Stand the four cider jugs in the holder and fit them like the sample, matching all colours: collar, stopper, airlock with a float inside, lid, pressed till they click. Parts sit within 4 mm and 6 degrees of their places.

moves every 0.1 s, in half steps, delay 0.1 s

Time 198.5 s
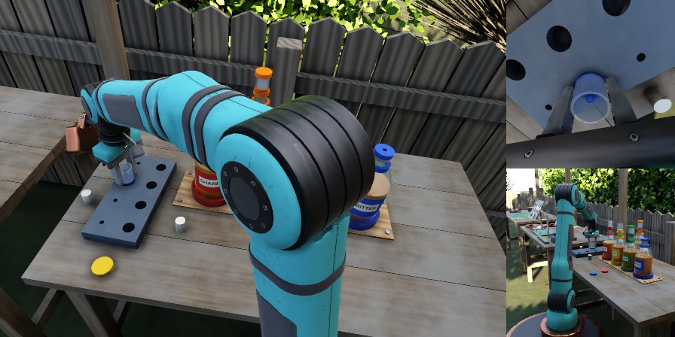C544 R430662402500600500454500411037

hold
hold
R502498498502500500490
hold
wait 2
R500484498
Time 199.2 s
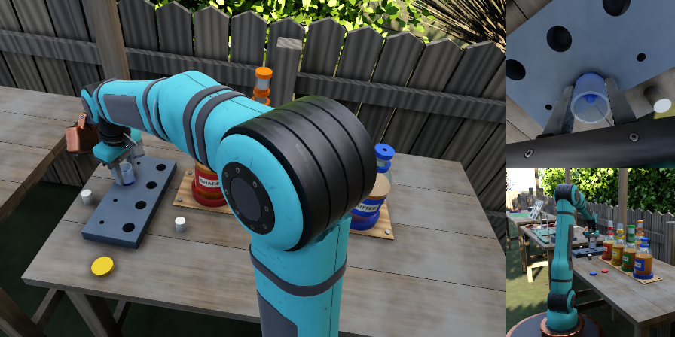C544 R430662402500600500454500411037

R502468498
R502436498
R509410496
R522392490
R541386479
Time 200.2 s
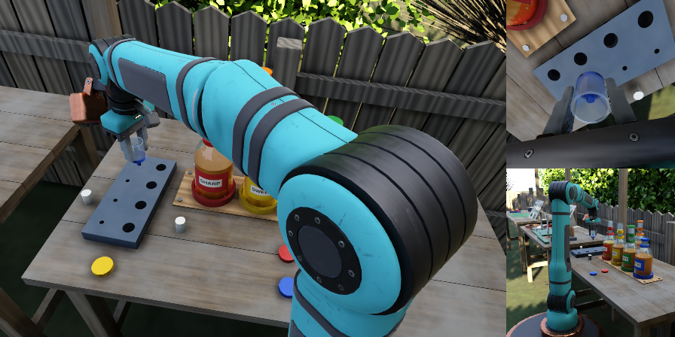C544 R447631394499600500454500411037

R622426446
R626428446
R630434449
R633442452
R637448454
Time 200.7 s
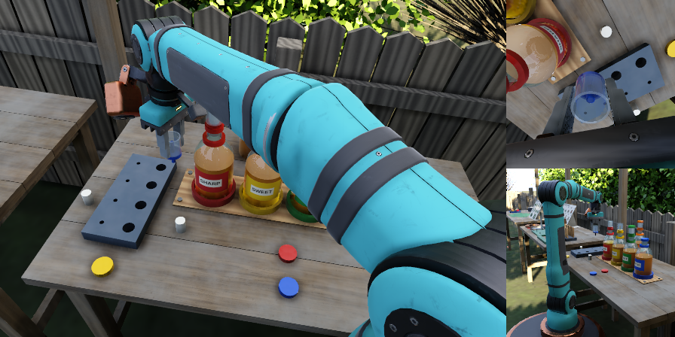C544 R471618384499600500454500411037

R640454459
R643458464
R644460470
R645462476
R648460483
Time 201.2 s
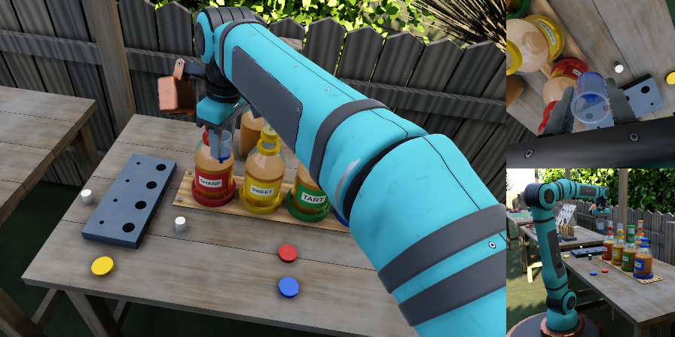C544 R499610377499600500454500411037

R649460489
R649460495
R648460503
R647460509
R648462516
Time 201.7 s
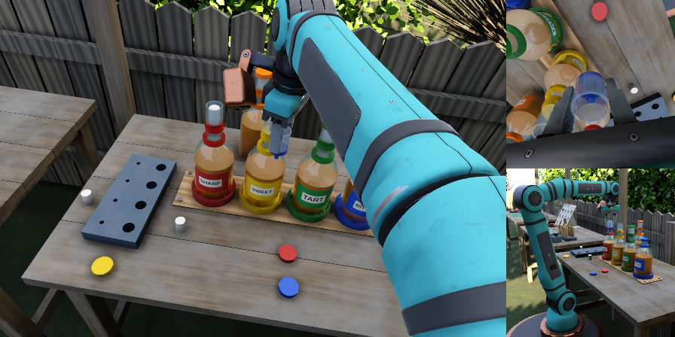C544 R527603376498600500454500411037

R649464522
R648468526
R649476532
R648486534
R648498538
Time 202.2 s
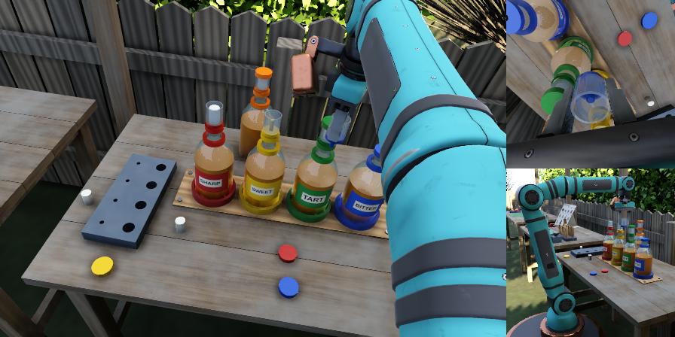C544 R553597381499600500454500411037

R645510539
R635518538
R618524534
R589522527
R560520517
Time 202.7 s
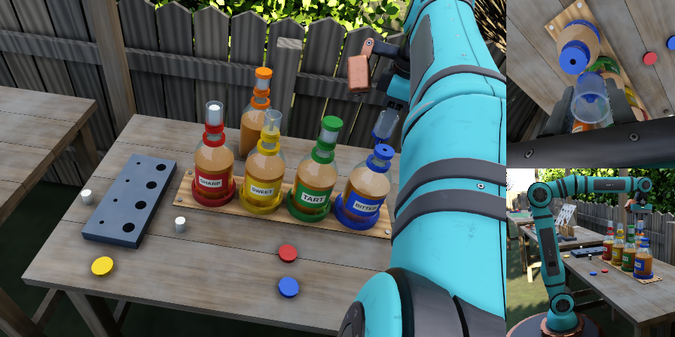C544 R580600388499600500454500411037

R533514510
hold
hold
hold
hold
hold
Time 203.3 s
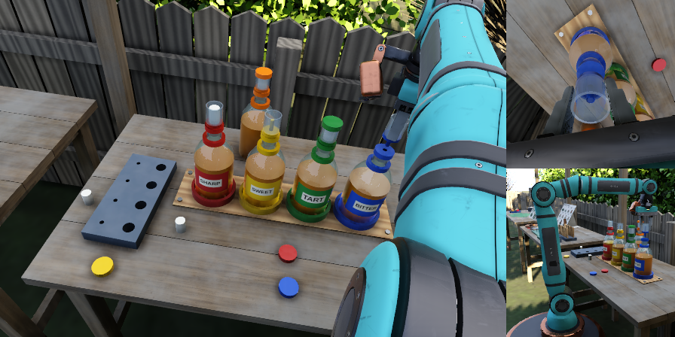C544 R584602390500600500454500411037

hold
R498498498
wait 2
R498506498
R498514498
R498520498
R500520498
R500526500
R500532498
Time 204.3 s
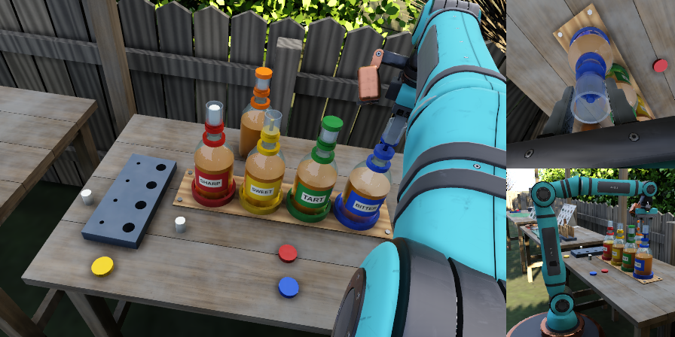C544 R584605390500600500454500411037

R498536498
R498536498
R498530500
R500524500
R500522500
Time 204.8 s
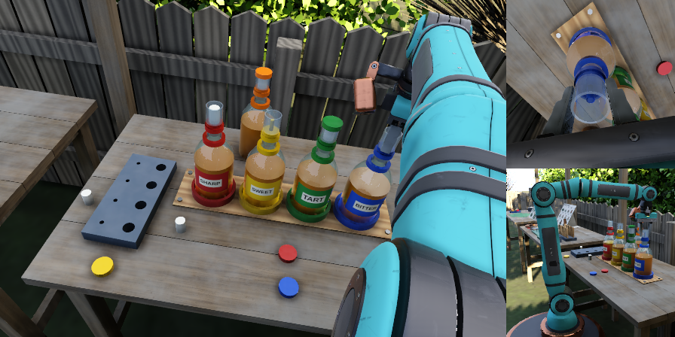C544 R584611390500600500454500411037

hold
hold
hold
R500510500
R500498498
R500494498
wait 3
R498494498500500500513
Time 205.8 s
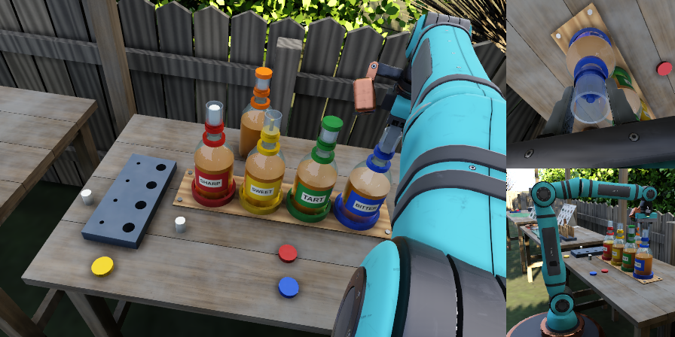C544 R584611390500600500454500411037

hold
hold
hold
R498496498
R498486498
R498470498
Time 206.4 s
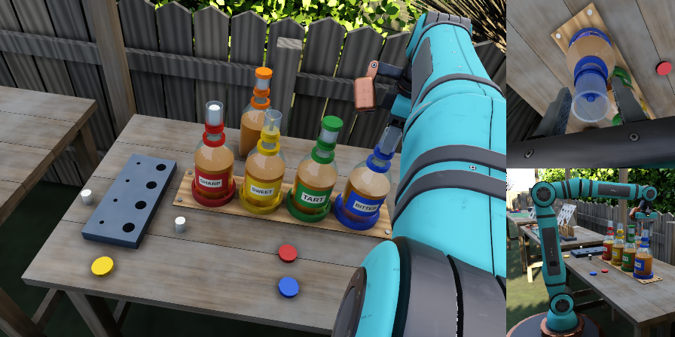C544 R584610390500600500454500411050

R497444495
R491424492
R475420481
R457430470
R434464451
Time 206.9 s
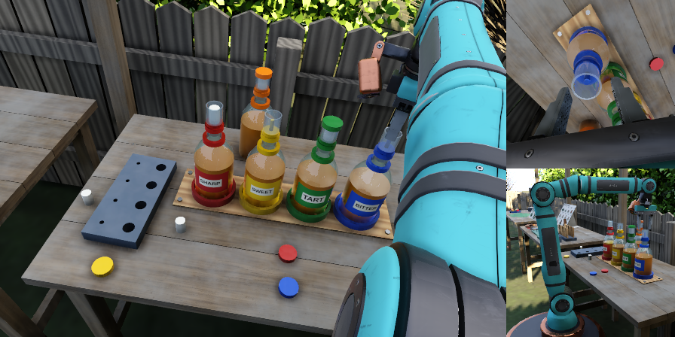C544 R581598388500600500454500411050

R416500439500500500509
R407538434
R403566431
R407584434
R409594434
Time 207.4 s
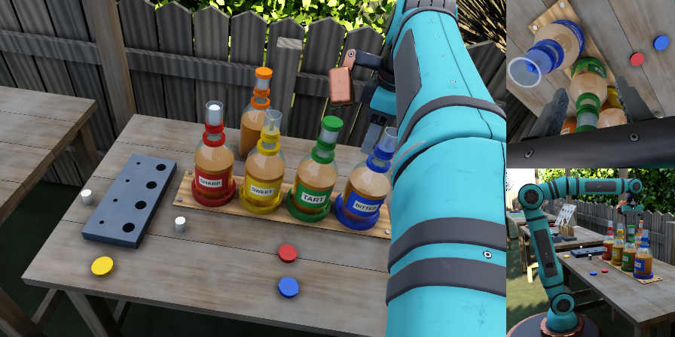C544 R564605376500600500454500411059

R416600439
R421606442
R430614448
R437620454
R443626457
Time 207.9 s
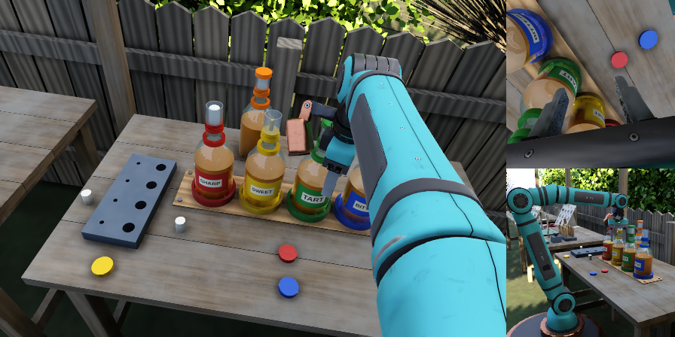C544 R550623366500600500454500411059

R447630459
R450632462
R452632464
R457624468
R463612471
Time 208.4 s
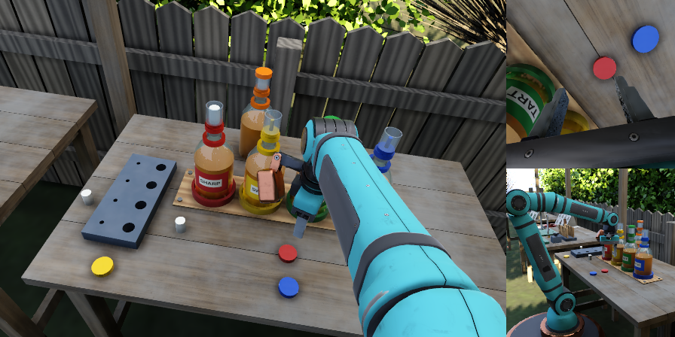C544 R539652358500600500454500411059

R473588479
R482562486
R489536492
R495516495
hold
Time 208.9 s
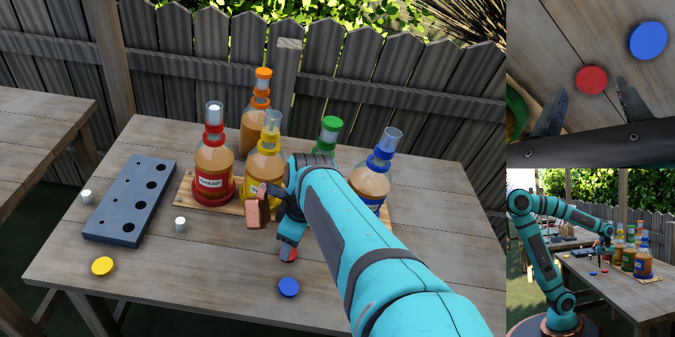C544 R535665356500600500453500411059

hold
hold
R500518498
R500536498
R500542498
R500534500
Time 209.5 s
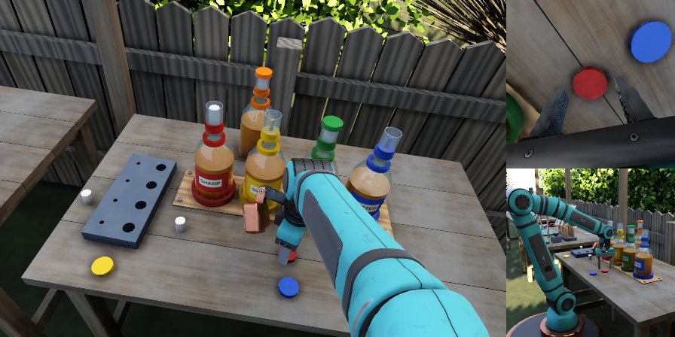C544 R535669356500600500453500411059

R500520498
hold
hold
R500500498500500500472
hold
